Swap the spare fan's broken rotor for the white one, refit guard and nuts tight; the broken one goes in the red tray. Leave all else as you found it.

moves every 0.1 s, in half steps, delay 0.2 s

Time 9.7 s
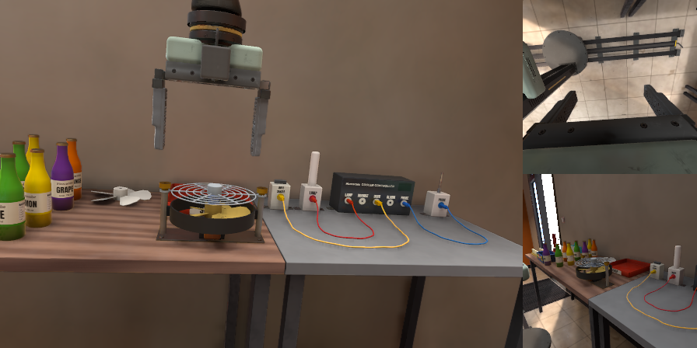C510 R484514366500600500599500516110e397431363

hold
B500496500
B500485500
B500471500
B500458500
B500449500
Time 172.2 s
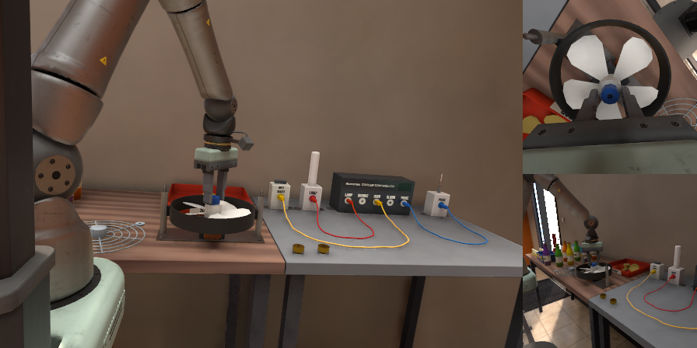C510 R477558466500600500465500407038e451440403

R500500500500400500500
R500500500498400501500e527504490
R500500500500402500500
R500502500500414500500
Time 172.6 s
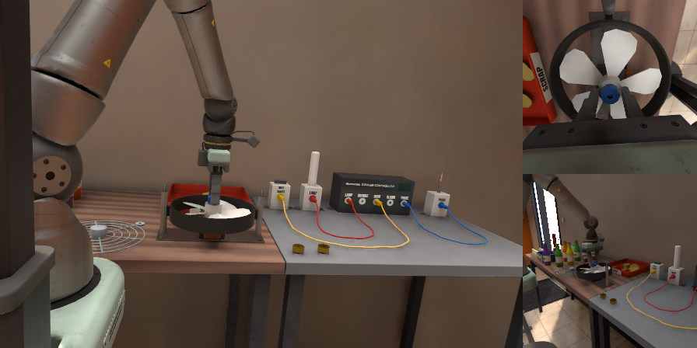C510 R476558466500600500541500409038e455440401

R497502500500432500500
R500500500500462500500
hold
hold
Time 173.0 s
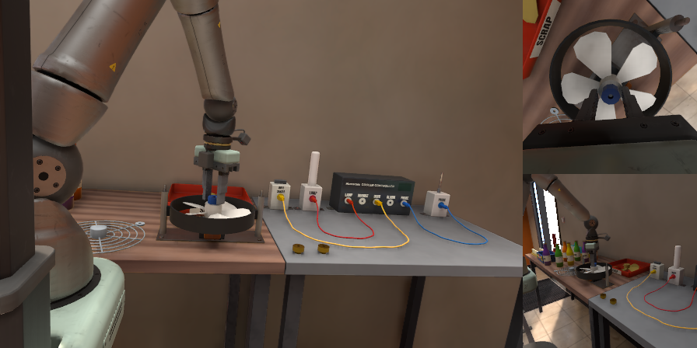C510 R477558466500600500580500440038e458441400

hold
R500500500500500500462
hold
hold
hold
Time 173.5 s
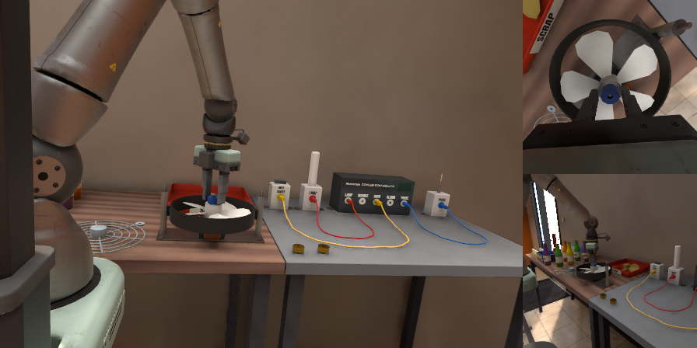C510 R477558466500600500581500441029e458441400

R498500501500508500500
R498500501500546500500
R500500500500586500500
R501500502500604500500
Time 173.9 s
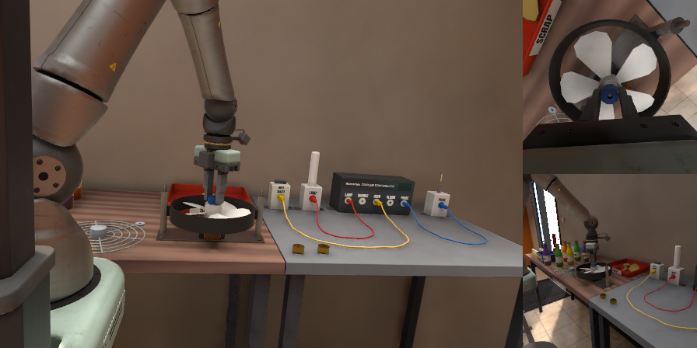C510 R477558466500600500571500429028e457440400

R501500502500606500500e483498508
R501500502500592500500
R500500500500578500500
R498500501500576500500
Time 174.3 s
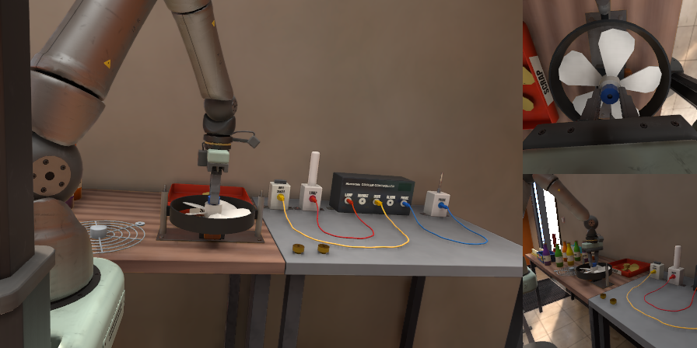C510 R477558466500600500502500400029e453440402

R498500501500578500500
R501500502500580500500
R503500500500582500500
R500500500500582500500
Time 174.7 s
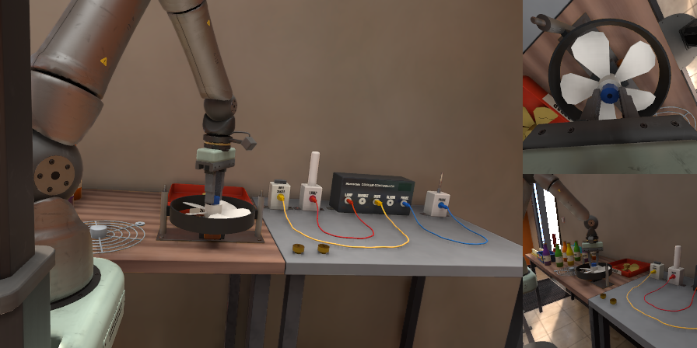C510 R476558466500600500448500415029e449440404

R500500500500576500500e491500502
R500500500500546500500
R502500499500516500500
hold
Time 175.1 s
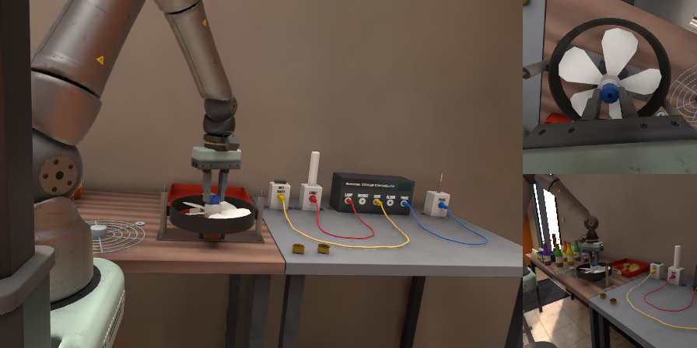C510 R476558467500600500414500448027e447440405

hold
R500500497500530500500
R500500497500556500500
R500500500500566500500
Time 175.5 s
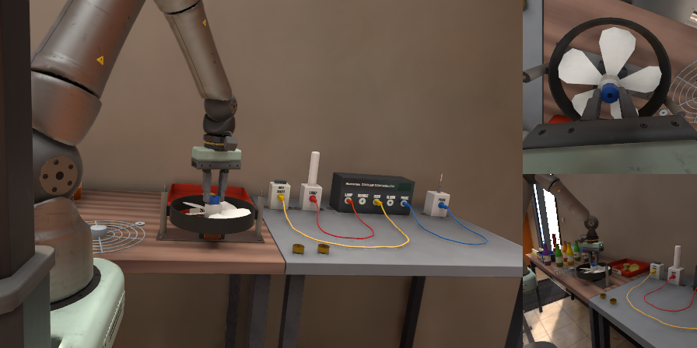C510 R477558466500600500410500457028e447440405

R500500500500560500500
R500500500500538500500
hold
hold
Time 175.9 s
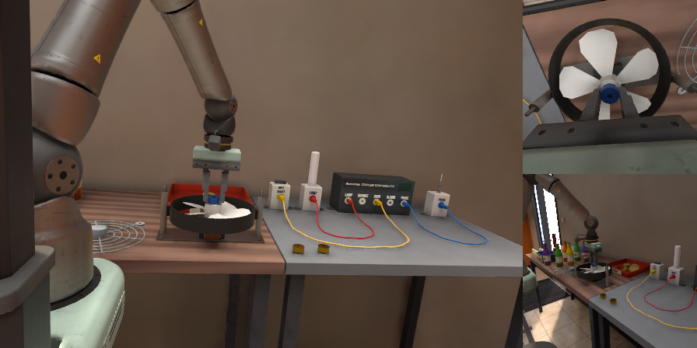C510 R477558466500600501400500495028e445440406

R500500500500502500516
hold
hold
hold
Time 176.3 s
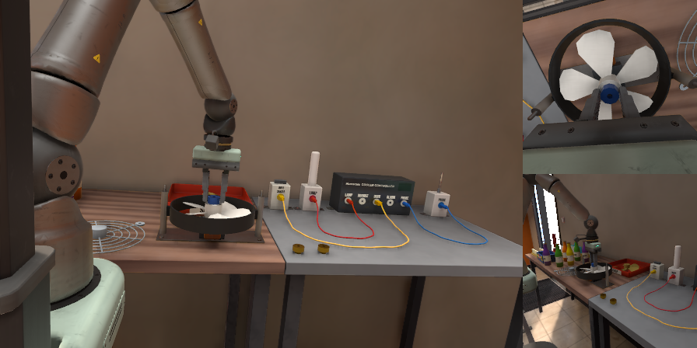C510 R477558466500600500400500497044e444440406

R500496500500498500500
R499484498500486500500
R497468500500468500500
R489456498500440500500
R478450494500416500500
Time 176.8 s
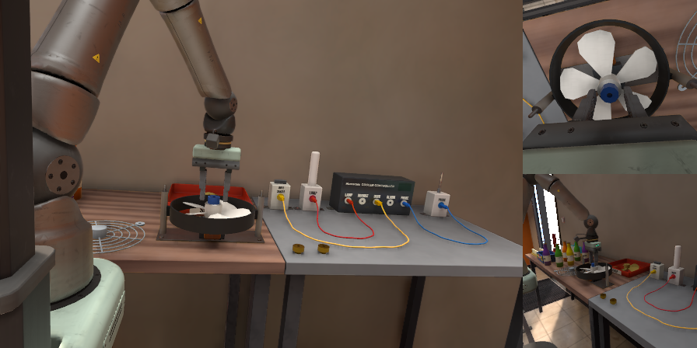C510 R476556466500600500401500489044e444439404

R463454490500404500500
R452464489499398498500
R439476485499398498500
R428486484498398501506
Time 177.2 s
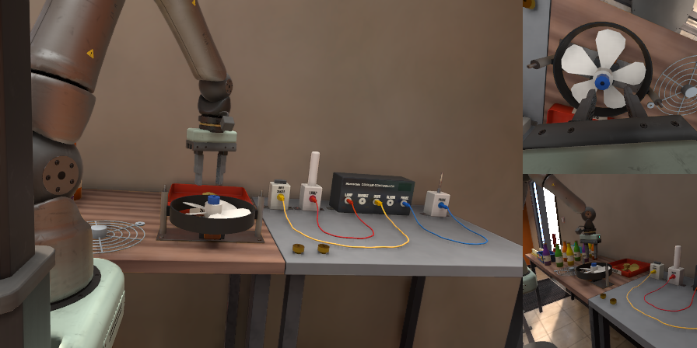C510 R470546465500600501428500430044e441435395

R420494483498398501500
R416498481500398500500
R414500479501398502500
R414500479498398501500
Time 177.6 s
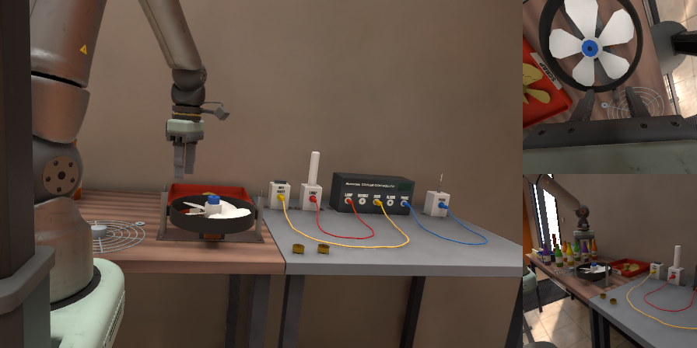C510 R454543461500600500500500400050e435432388

R416500481498398501500
R416500481500398500500
R420506480500398500500
R427514482498398501500
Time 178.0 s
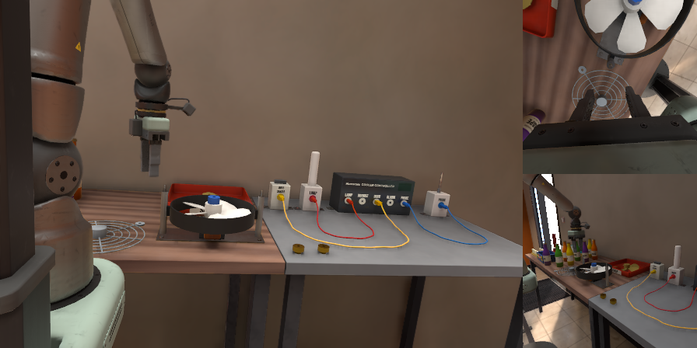C510 R434543456500600500571500430050e431431383

R439526488498398501500
R450536490501398502500e507502522
R463548490501398502500
R472558493500400500500
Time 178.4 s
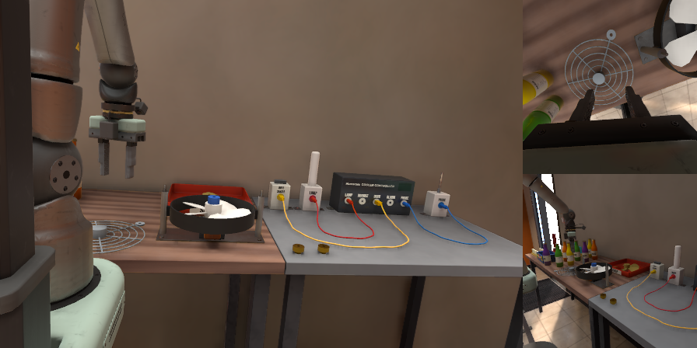C510 R419547453500600500600500502050e430431385

R480566497500402500500
R489566498500410500500
R496554498500440500500
R497540500500470500500
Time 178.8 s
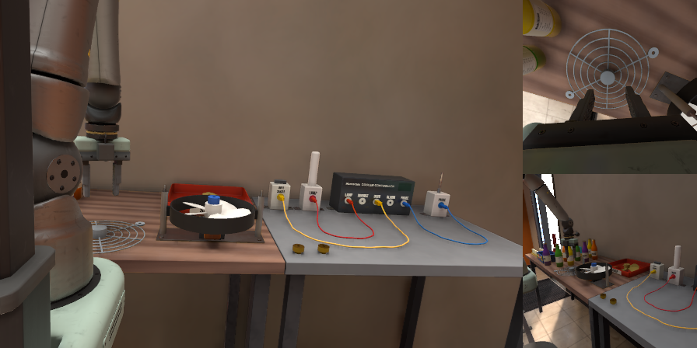C510 R414561452500600500571500571050e434434397

R500520500500488500500
R500506500
hold
hold
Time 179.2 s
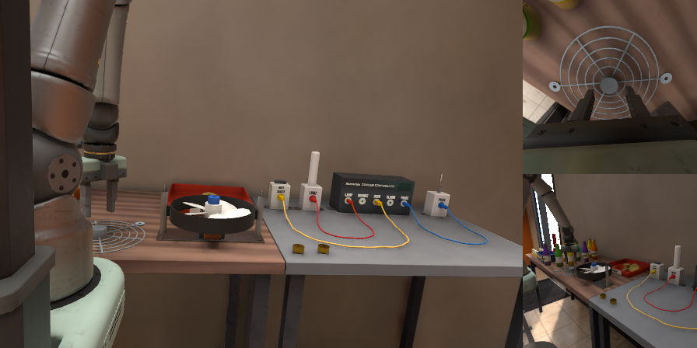C510 R413568451500600500553500585050e435436402

R502516499500502500500
R500534497
R500540497500502500500
R500534497
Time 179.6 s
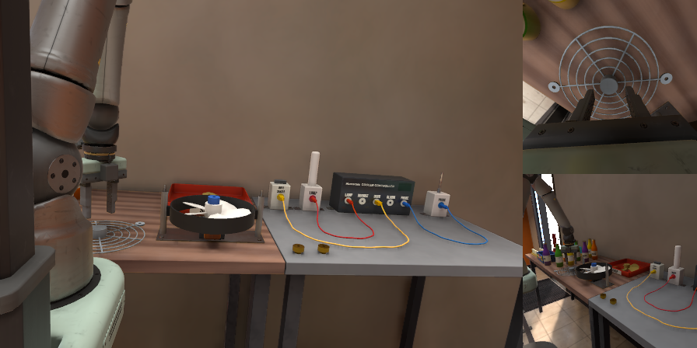C510 R413570451500600500554500584050e435438406

R500524500
R498516501
R500510500
R500508500
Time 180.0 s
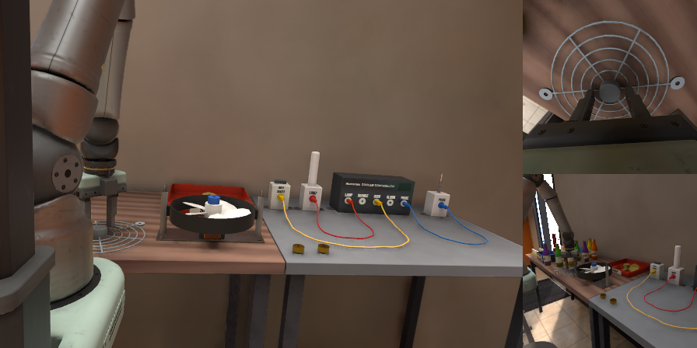C510 R413577451500600500555500584050e435440411

hold
hold
R500498500500500500460
R500500500500500500460
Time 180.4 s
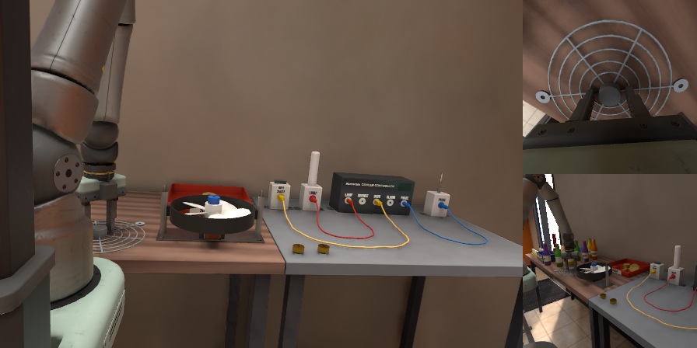C510 R413579451500600500555500584050e434441412

R500500500500500500460
R500500500500500500490
R500500500500500500490
R500500500500500500490
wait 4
R500482500
R500460500
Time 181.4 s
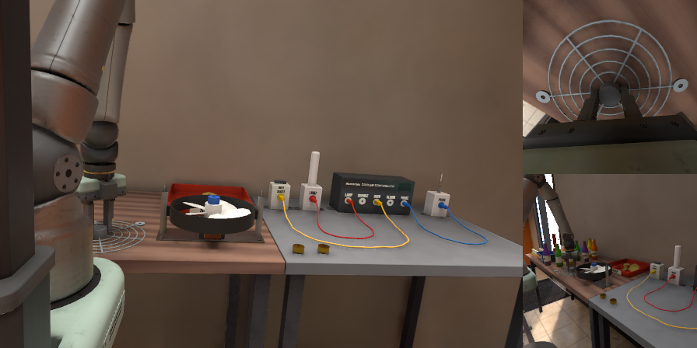C510 R413578451500600500555500584034e434441412

R502434499
R501412502
R500400500
R503396500500502500500
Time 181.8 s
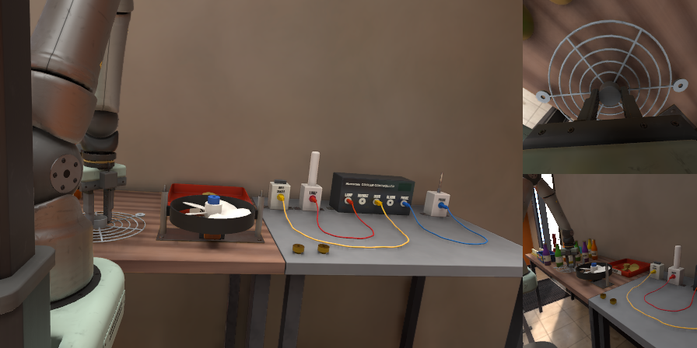C510 R413567451500600500555500584034e434435399

R516400505500516500500
R536414508500528500500
R566450515500534500500
R592484523500534500500
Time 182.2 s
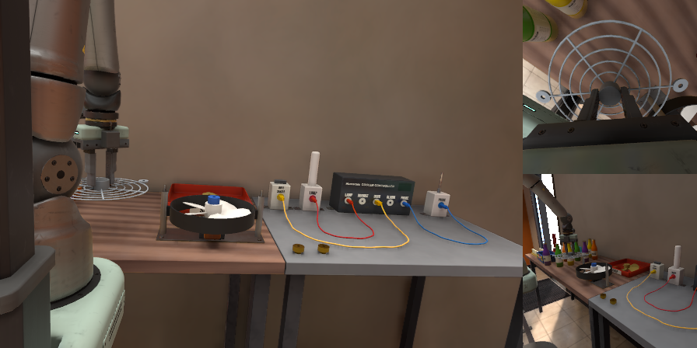C510 R416545452500600500561500579034e429430380

R605500527498534501500
R604500525500534500500
R604500525502534499500
R604500525500532497500
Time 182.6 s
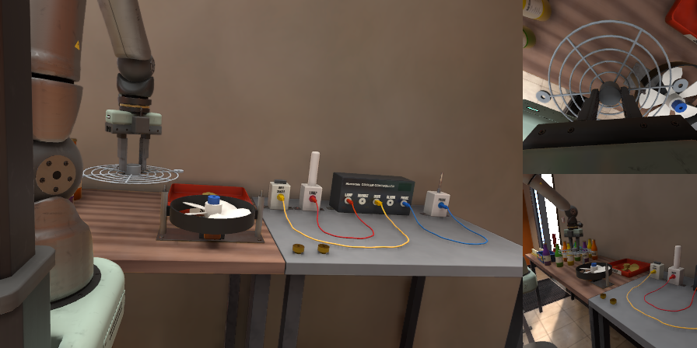C510 R433541456499600500578501563034e432430382

R604500525499532498500
R602500523500532500500e548514527
R597502523500532500500
R587506520500530500500
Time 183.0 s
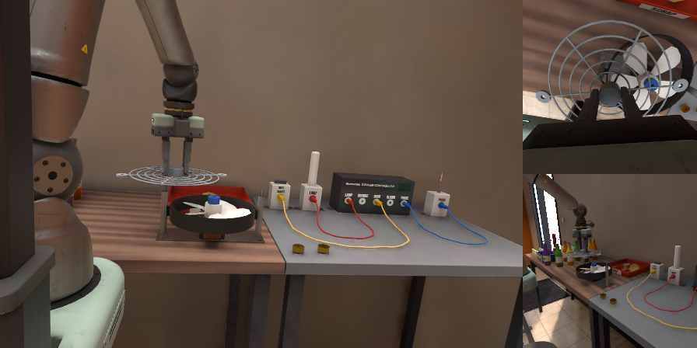C510 R459541462500600500593501538034e443433389

R561514515502524499500
R536518508502518499500
R512512503
R502504503500502500500
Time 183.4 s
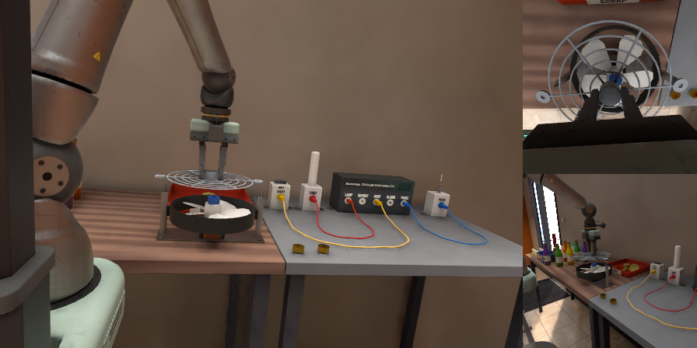C510 R475543466499600500598501519034e449436394

R500500500
hold
hold
R500506500
R501514502
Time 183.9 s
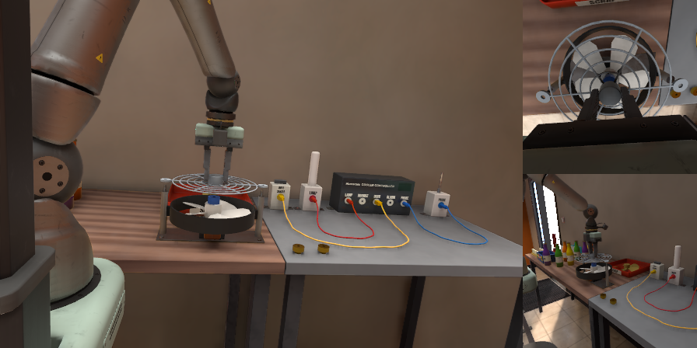C510 R477545466499600500599501515034e450436395

R501516502
R500516500
R499518498500500500500
R499526498
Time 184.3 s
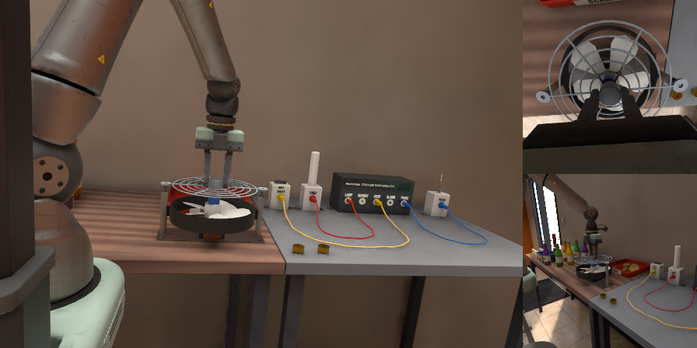C510 R477547466500600500599500515034e451437396

R499530498
R499532498
hold
hold
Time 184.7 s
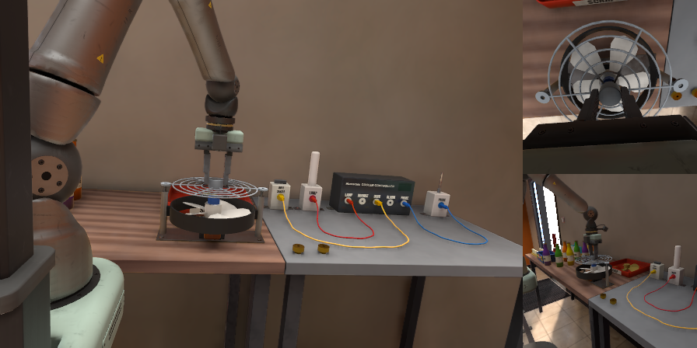C510 R477547467500600501599500515035e451437397

R499528498
hold
hold
R499516498
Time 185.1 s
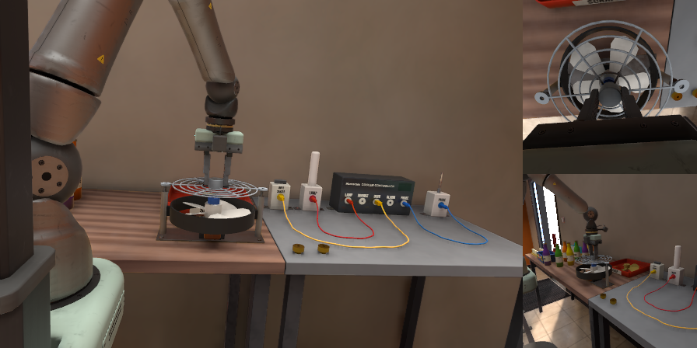C510 R477548467500600501599500515034e452437397

R499508498
R498500497
R498494497
R497492500
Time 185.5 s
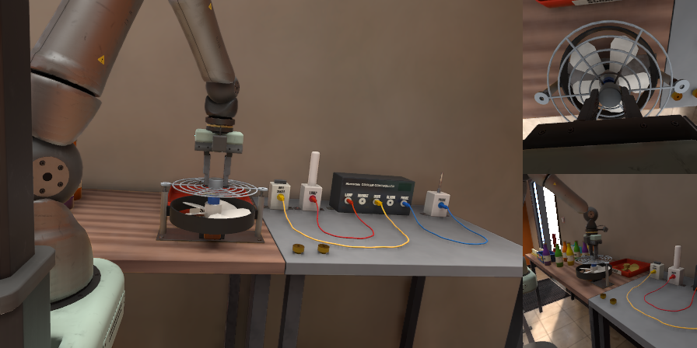C510 R477548466500600500599500515034e451437397

hold
hold
hold
R500504500
R500508500
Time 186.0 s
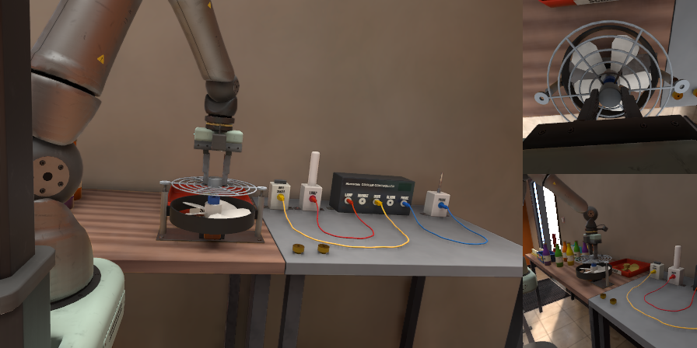C510 R477547466500600500599500515034e451437396

R500508500
R500506500
hold
hold
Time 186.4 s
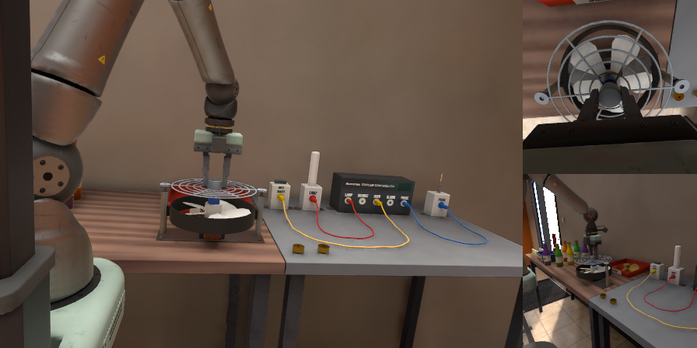C510 R477549466500600500599500515034e451437397

hold
R500508500
R500514500
R500512500
R500508500
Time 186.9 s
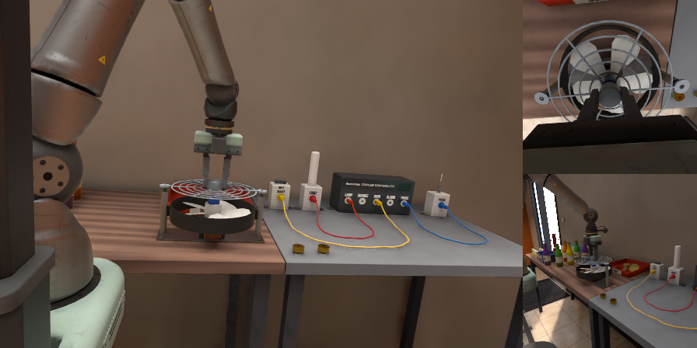C510 R477550466500600500599500515034e452438398

hold
hold
hold
R500500500499500498515
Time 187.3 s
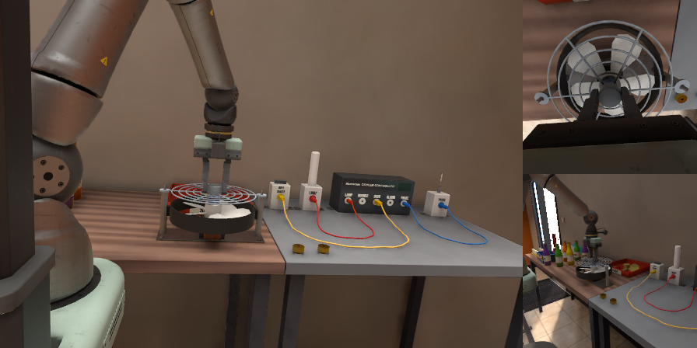C510 R477552466500600500599500515034e452438398

hold
hold
hold
R502492499
R506476498
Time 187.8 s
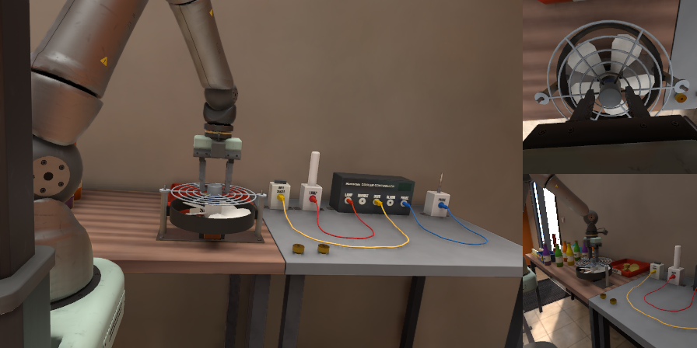C510 R477552466500600500599500515049e452438399

R527464492
R555462484
R582470476500500500492
R597484473
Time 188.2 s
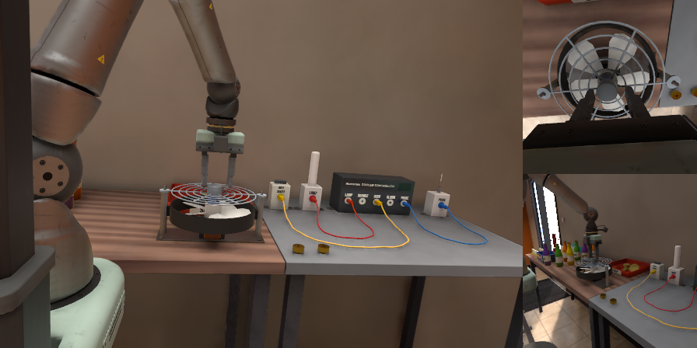C510 R481546465501600500599499515049e452437395

R601496472
R603500471
R603504471
R603512471500500500500e556522498
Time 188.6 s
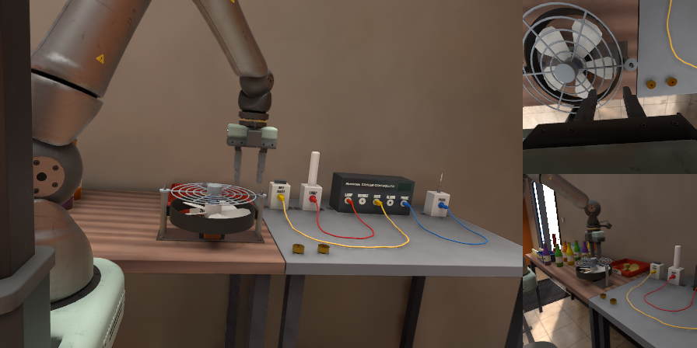C510 R499543460500600500599500515041e457438394

R592532473
R576560478
R550582487
R528592491
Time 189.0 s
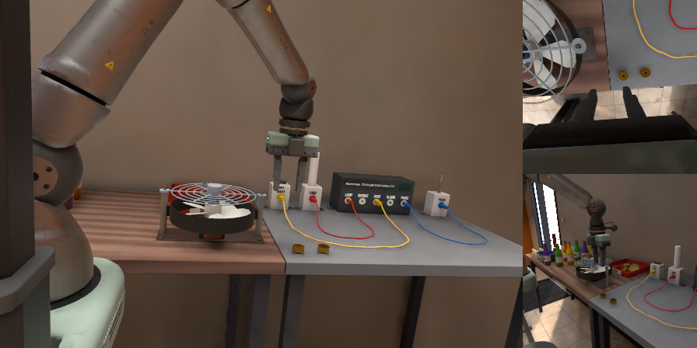C510 R524548453500600500599500515041e472445396

R512580496
R503558500
R500532500
R500512500
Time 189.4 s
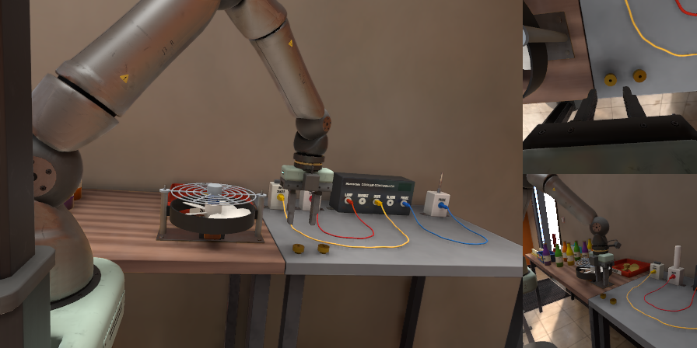C510 R530566451500600500599500515041e480452400

R500502500
hold
hold
R500516500
